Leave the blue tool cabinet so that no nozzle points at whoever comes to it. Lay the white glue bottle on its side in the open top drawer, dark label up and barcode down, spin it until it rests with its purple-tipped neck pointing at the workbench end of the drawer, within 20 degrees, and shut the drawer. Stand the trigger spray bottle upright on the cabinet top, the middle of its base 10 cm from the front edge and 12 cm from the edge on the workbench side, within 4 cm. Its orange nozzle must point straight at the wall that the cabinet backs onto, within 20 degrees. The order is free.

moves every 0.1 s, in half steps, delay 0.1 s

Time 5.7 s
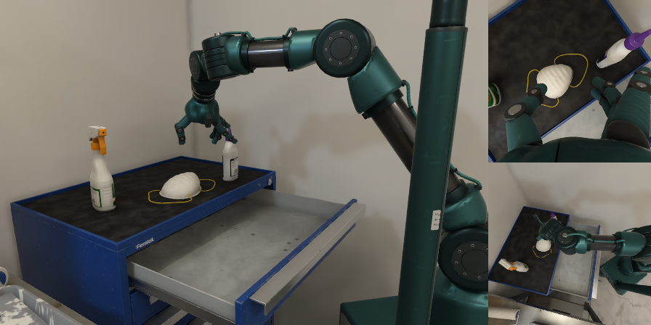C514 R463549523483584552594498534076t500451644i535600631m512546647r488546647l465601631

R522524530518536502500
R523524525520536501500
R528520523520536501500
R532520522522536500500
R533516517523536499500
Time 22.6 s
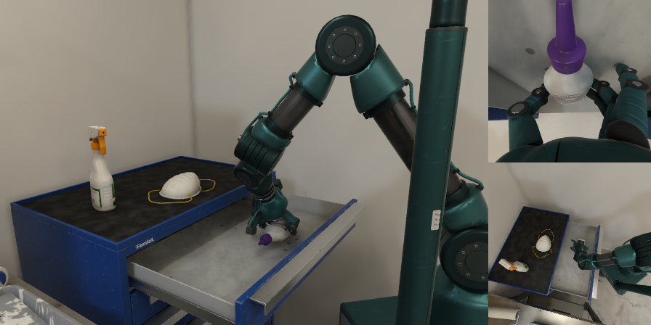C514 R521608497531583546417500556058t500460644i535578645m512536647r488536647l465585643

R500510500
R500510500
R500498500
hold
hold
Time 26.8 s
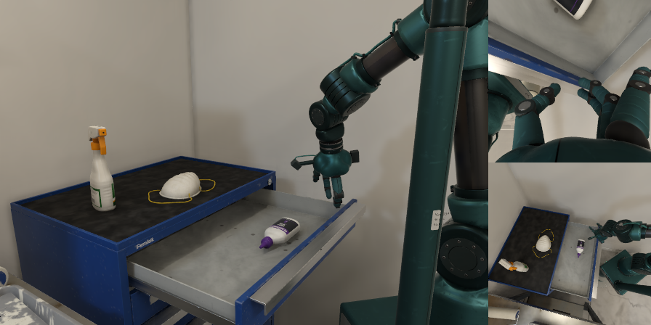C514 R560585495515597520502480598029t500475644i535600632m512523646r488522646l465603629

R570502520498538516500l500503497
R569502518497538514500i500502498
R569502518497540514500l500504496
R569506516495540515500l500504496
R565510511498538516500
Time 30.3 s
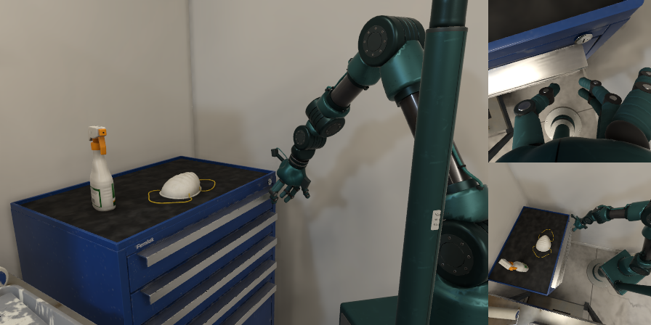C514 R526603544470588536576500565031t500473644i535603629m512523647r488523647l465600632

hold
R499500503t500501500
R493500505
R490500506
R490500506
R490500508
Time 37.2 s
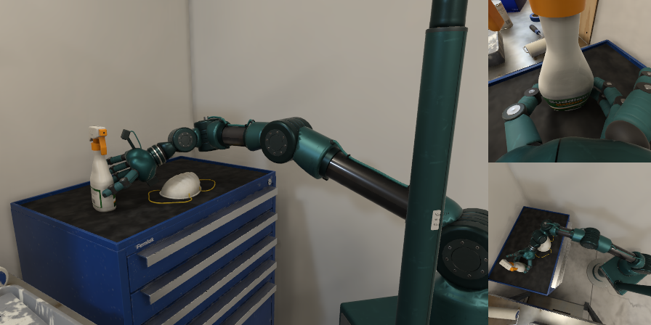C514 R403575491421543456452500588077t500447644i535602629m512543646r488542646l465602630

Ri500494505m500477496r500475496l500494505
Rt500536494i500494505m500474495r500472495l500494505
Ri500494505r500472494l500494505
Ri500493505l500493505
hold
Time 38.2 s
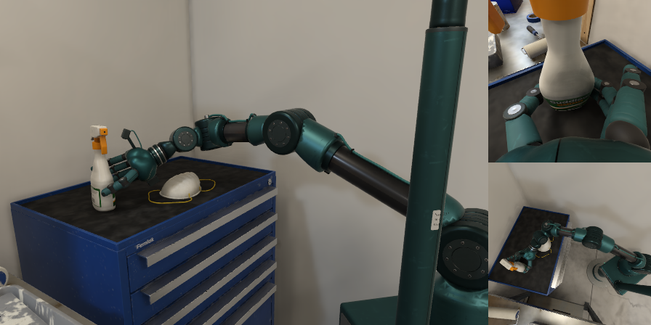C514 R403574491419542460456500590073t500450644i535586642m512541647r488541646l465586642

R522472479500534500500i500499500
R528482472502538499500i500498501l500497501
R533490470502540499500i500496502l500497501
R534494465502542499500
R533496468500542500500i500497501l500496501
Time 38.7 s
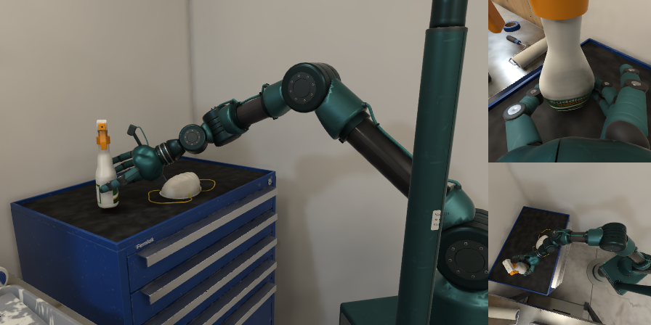C514 R409571486410542486485500599073t500450644i535583643m512541647r488541646l465581644

R532496466499540498500
R532498466499540498500i500497501l500498501
R531496464502540499500
R531496464502540499500
R529496465500542500500
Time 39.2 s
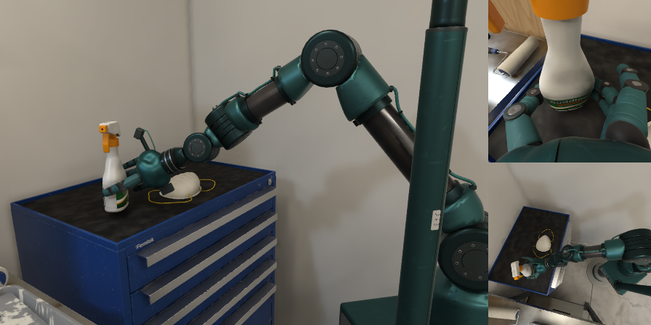C514 R417571479411542517519500598073t500450644i535579644m512541647r488541646l465578645

R528496468500542500500
R527496466500542500500
R526496468500542500500
R524498467500542500500
R518504474500542500500
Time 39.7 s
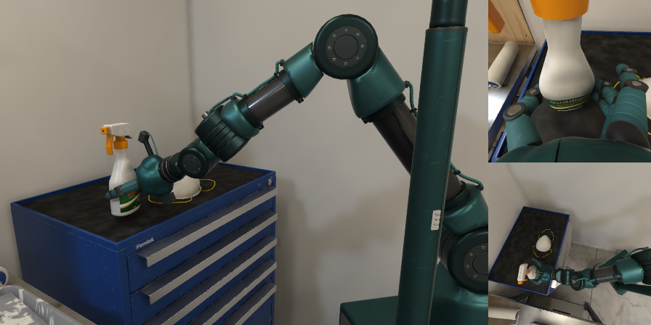C514 R425571471422543546550500586073t500450644i535579645m512541647r488541646l465578645

R512510476500542500500
R507518484501538502500
R504522488501530502500
R502518493500520500500
R499512496500512500500
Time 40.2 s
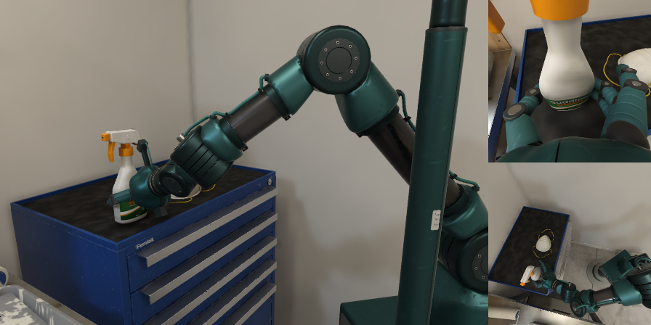C514 R428575467438542566573500568073t500450644i535579645m512541647r488541646l465578645

hold
R500504500
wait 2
Rt500523498m500483498r500481498
Rt500506500m500496500r500495500
Rt500499500m500501500r500501500
hold
Rm500501500r500501500
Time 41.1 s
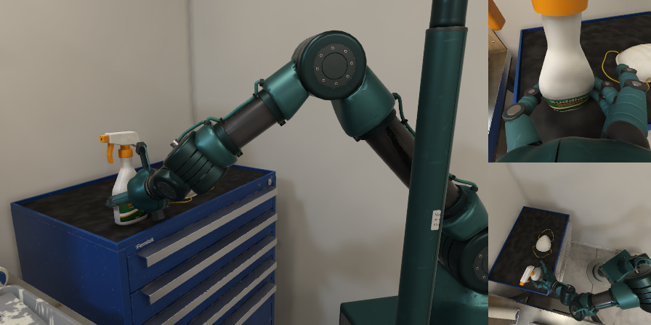C514 R428575467441542569576500565076t500448644i535579645m512543647r488543647l465578645

R498502501t500499500
R498500501503494501500t500497500m500503500r500503500
R500500500503488503500t500491500i500510495m500511500r500511500l500510495
R501500502505478507500t500489500i500514492m500515500r500516500l500514492
R501500502506470509500t500492500i500514492m500511500r500511500l500517490
R501500502507462508500t500496500i500513491m500505500r500504500l500513491
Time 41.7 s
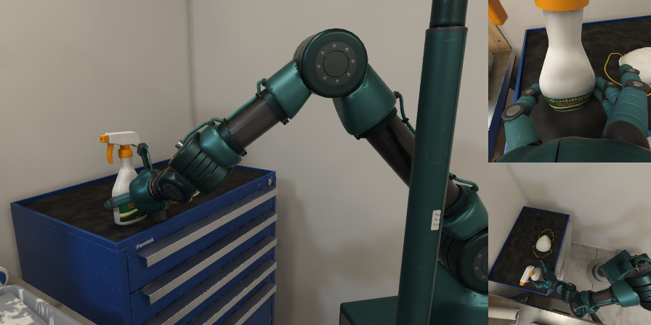C514 R428576467435540565571500571091t500442645i535585641m512552647r488552647l465585642

R503500501504460505500t500500499i500511492l500511492
R503498503503458503500t500502500i500509493l500508493
R504500505501458502500t500503500i500506495m500499500r500499500l500506495
R502500506500458500500t500504500r500498500l500503498
R502500506498458501500t500510501i500497502m500494501r500494501l500498502
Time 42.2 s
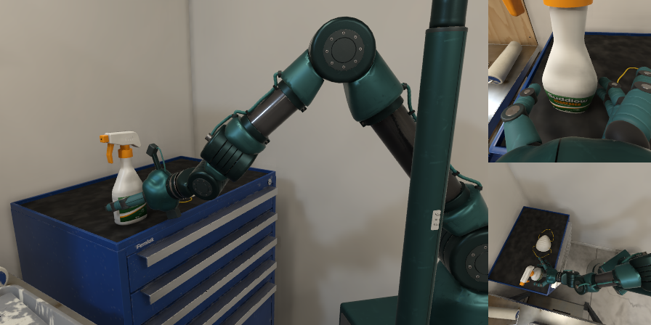C514 R428576467416534542544499590098t500440644i535601631m512557647r488556647l465600630

R502498506498458501500t500501500i500501499m500500499r500499500l500501500
R503498507498456501500t500507501i500498502m500495500r500495500l500498502
R500498506500456500500t500498499i500503498m500501499r500501499l500502498
R500500506500456500500t500502500m500498500r500499500
R500498504500456500500t500502500m500497500r500498500
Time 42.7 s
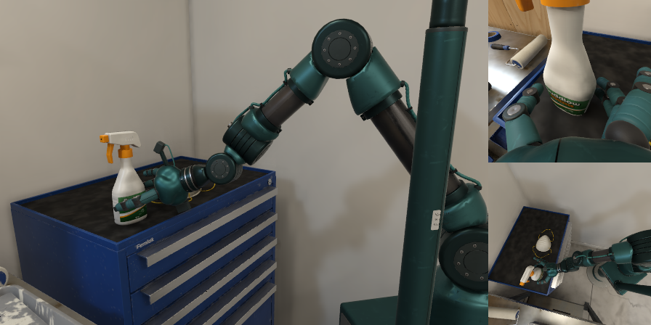C514 R428576468407535511512500599089t500445645i535601630m512553647r488552647l465602630

R500498506498454501500t500506500i500499501m500494500r500494500l500501499
R498500507498454501500t500500499i500499500m500499500r500499500l500503497
R498502507498456501500t500503500m500498500r500498500
R498500505500456500500t500505500m500496500r500496500
R498500505500456500500t500503500
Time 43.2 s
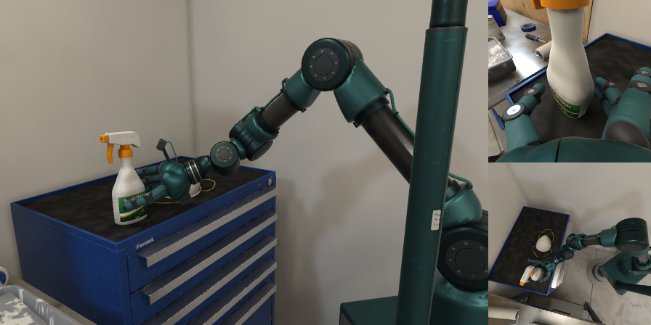C514 R428575469409534478477500597084t500447644i535600631m512550647r488550647l465599633

R498500505500458500500t500504500m500495500r500495500
R498502505500460500500t500505500m500494500r500495500
R500500504500468500500t500508500i500505496m500492500r500492500
R500502504498478501500t500510500m500490500r500490500
Rt500510500m500489500r500488500
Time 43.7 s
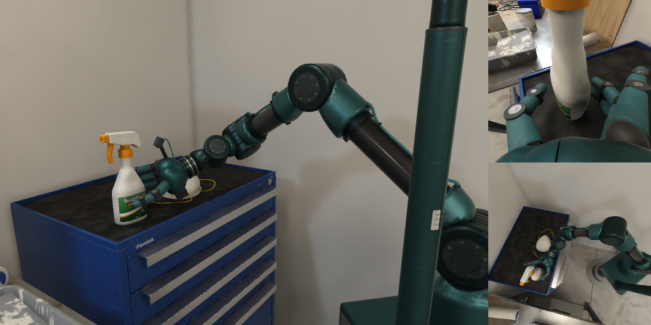C514 R428575469421535450447500585072t500452645i535598633m512542647r488542647l465599633

Rt500508500m500488500r500488500
Rt500509500m500488500r500488500
Rt500505500m500495500r500501500
Rt500501500m500495500r500503500
Rt500508498i500500499m500494498r500492498l500503497
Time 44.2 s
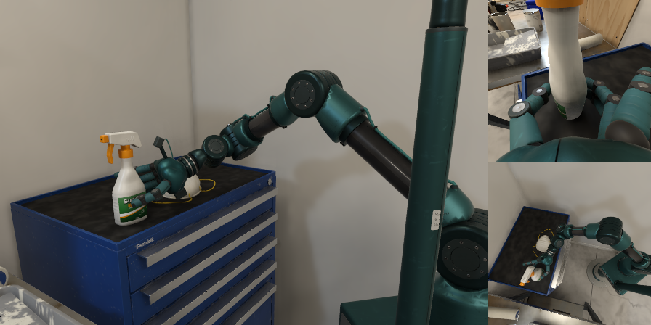C514 R428575469423534446443500582049t500461645i535602630m512528647r488530647l465599633

Rt500520495i500497502m500484495r500481495l500501500
Rt500531490i500494505m500476492r500473492l500497502
Rt500531490i500494505m500476492l500495504
Rt500532490i500495504m500476492r500475493l500494505
Ri500496503l500493505
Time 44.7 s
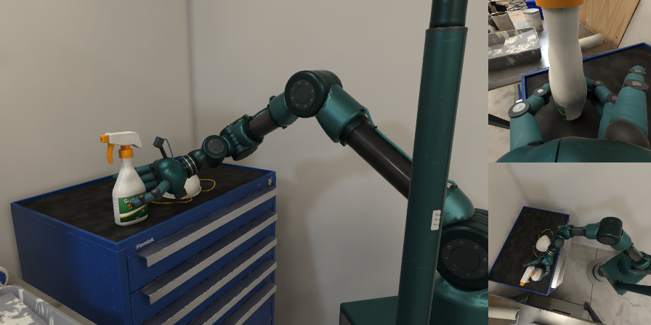C514 R428575469423534446443500582045t500463644i535594636m512526646r488528646l465596634

Rr500475492
Ri500497502
Rl500495503
hold
R500498500500502500500l500495503
R502494499500508500500i500499501l500496502
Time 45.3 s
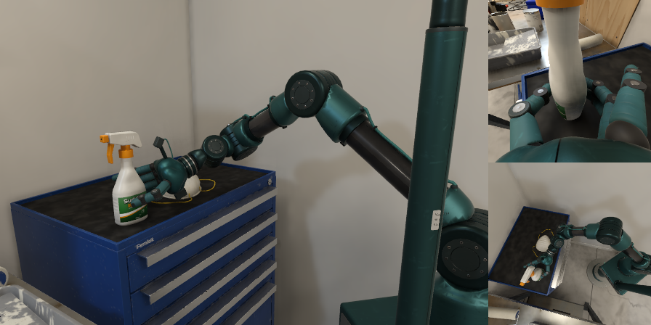C514 R428575469423534446443500582045t500464644i535589640m512526646r488528646l465587641

R501490497500518500500
R503484497500530500500
R502486495500536500500i500499500l500497501
R505490496500540500500
R505494496500542500500i500502499l500497501
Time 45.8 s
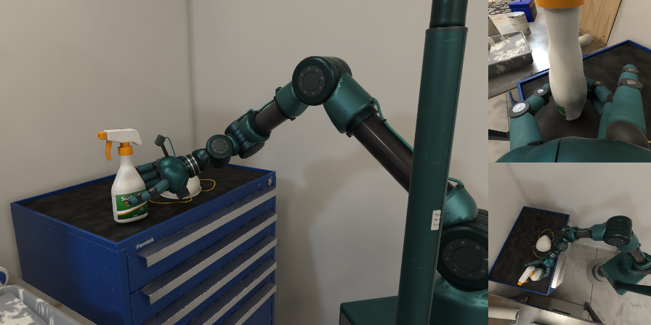C514 R428573469415534461458500591045t500464644i535587641m512526646r488528646l465582643

R505494496502542499500l500497501
R502496495502544499500
R502496495502544499500
R502496493500544500500
R502496495500542500500
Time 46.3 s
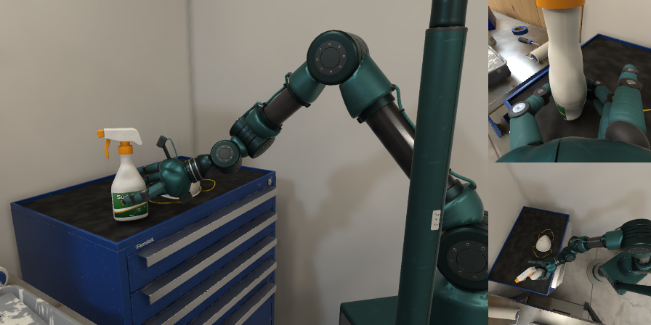C514 R428573469406535493493500600045t500464644i535587641m512526646r488528646l465578645

R500498494500542500500
R500498494500544500500
R498496494500544500500
R498496494502544499500
R498496494502544499500
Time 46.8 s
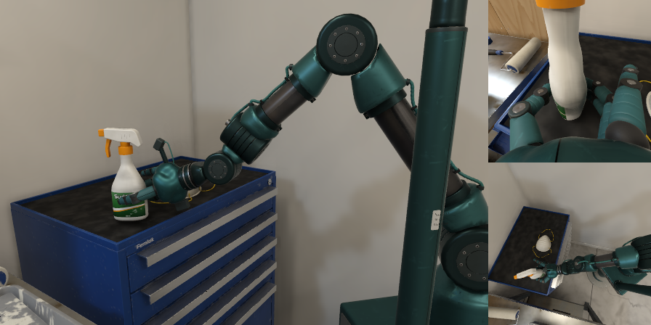C514 R428573468410535526527500596045t500464644i535587641m512526646r488528646l465578645

R497496493501544502500
R496498495501544502500
R496502495500544500500
R496506495500542500500
R498508494501536502500
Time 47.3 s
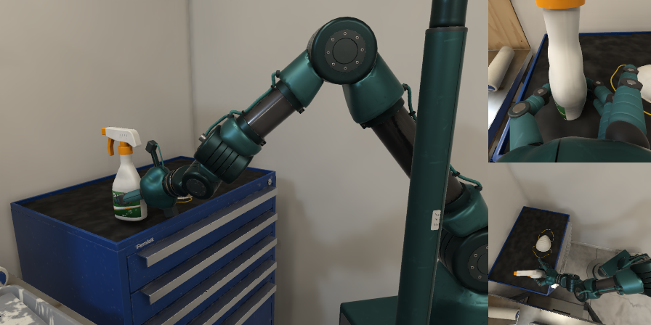C514 R428574468424535555559500581045t500464644i535587641m512526646r488528646l465578645

R499510496503526501500
R499510498
R497508499500506500500
R500504500
hold
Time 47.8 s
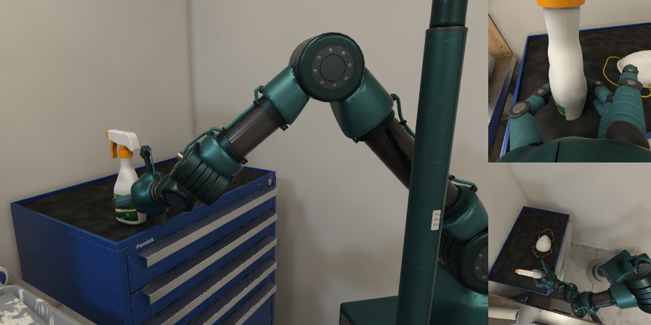C514 R428575467435534568573500569045t500464644i535587641m512526646r488528646l465578645

hold
Rt500516497i500501500m500487497r500487497
R500502500t500501500m500499500r500499500
Rt500499500m500501500r500501500
hold
R504498494t500499500i500499501m500501500r500501500
R514492486i500498502
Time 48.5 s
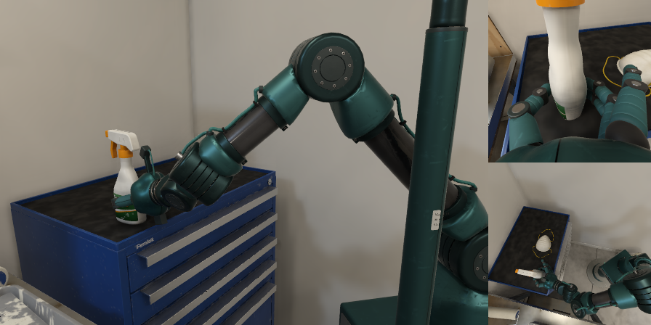C514 R428575467436534569573500568049t500461644i535588641m512528647r488530647l465578645

R527480470t500496500i500500501m500505500r500505500l500502499
R536470460t500492500i500508494m500513500r500511500l500512494
R538464459497496497500t500489500i500508494m500519499r500513500l500517491
R534466465494490490500t500487500i500512491m500517500r500514500
R525468477490484485500t500487500i500511491m500513500r500513500l500513491
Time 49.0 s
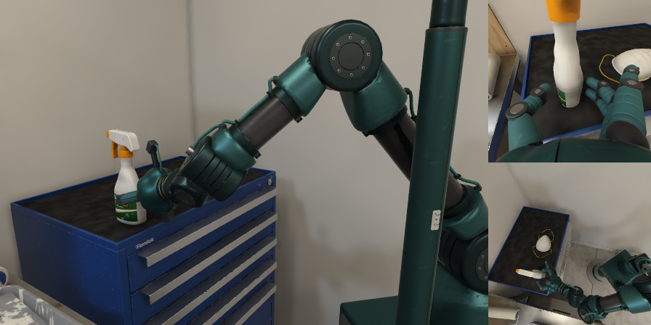C514 R434571460435535568572500569064t500456644i535590639m512539647r488539647l465587640

R519468484486478480500
R513470490483474479500t500495500i500504497
R512468491482472477500m500501500l500504496
R512470491483472479500t500501500i500504497l500503497
R510470492484474481500i500504496l500503497
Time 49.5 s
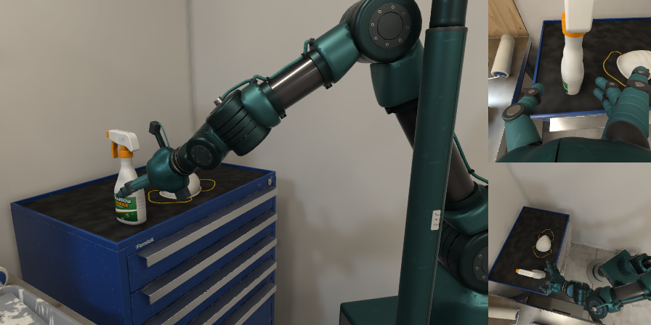C514 R439563456431552551559498581087t500446644i535598633m512551647r488551647l465600632

R508476493487480484500l500503498
R505484496491486488500i500503497
Rl500503497
R500498500
hold
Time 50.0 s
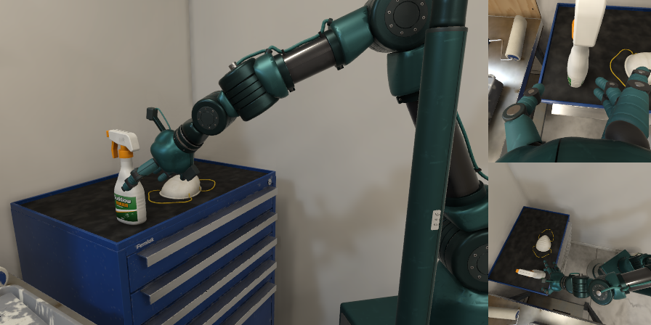C514 R441559454432564536546499589086t500447644i535599632m512551647r488551647l465601630

hold
hold
Ri500504496
hold
hold
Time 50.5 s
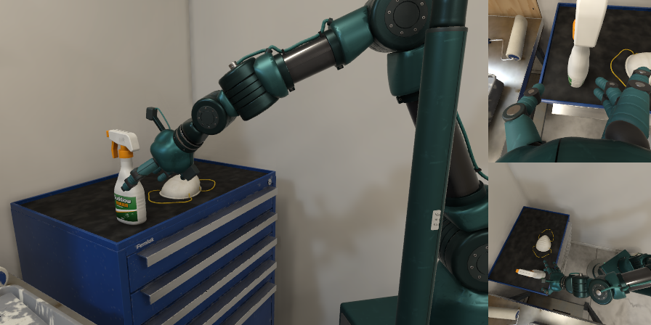C514 R441559454432564535546500589086t500447644i535599632m512551647r488551647l465603629

hold
hold
hold
hold
hold
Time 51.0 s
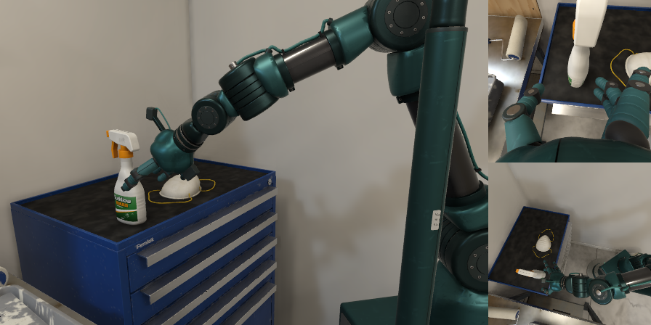C514 R441559454432564535546500589086t500447644i535600632m512551647r488551647l465603629

done
